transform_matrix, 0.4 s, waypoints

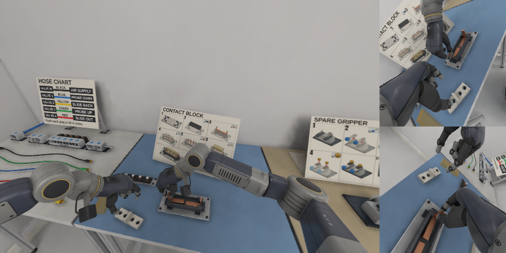R 470 71 49, 2 -3 -100, 14 99 -2, 0, tips 16 40 125, 17 54 125, 6 45 63, -10 43 56, -22 41 51. L 408 202 103, 0 0 -100, -71 71 0, 35, tips 14 -12 124, 15 -81 125, 6 -43 74, -10 -40 66, -21 -39 59. Base. Camera 123 -2 573, 86 -2 -52, -3 -100 0
right matrix: -0.990 0.142 0.022 0.470 0.142 0.990 -0.025 0.071 -0.026 -0.022 -0.999 0.049; gripper: 0.000; thumb: 0.016 0.040 0.125; index: 0.017 0.054 0.125; middle: 0.006 0.045 0.063; ring: -0.010 0.043 0.056; little: -0.022 0.041 0.051
left matrix: -0.708 -0.706 0.000 0.408 -0.706 0.708 -0.002 0.202 0.001 -0.001 -1.000 0.103; gripper: 0.035; thumb: 0.014 -0.012 0.124; index: 0.015 -0.081 0.125; middle: 0.006 -0.043 0.074; ring: -0.010 -0.040 0.066; little: -0.021 -0.039 0.059
base: 0.000 0.000 0.000

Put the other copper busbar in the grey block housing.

right matrix: -0.989 0.142 0.028 0.470 0.142 0.990 0.004 0.069 -0.027 0.007 -1.000 0.049; thumb: 0.017 0.049 0.122; index: 0.018 0.045 0.122; ring: -0.010 0.042 0.056; little: -0.021 0.041 0.052
left matrix: -0.708 -0.706 0.000 0.408 -0.706 0.708 -0.001 0.202 0.000 -0.001 -1.000 0.102; thumb: 0.014 -0.011 0.124; middle: 0.006 -0.044 0.074
